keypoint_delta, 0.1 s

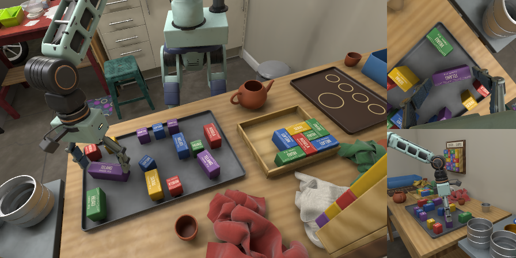R -289 494 310, -1 99 -11, -99 0 14, 116. Camera 1352, -6 75 65, 100 8 0

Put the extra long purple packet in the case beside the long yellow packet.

R500508500500500500500500500
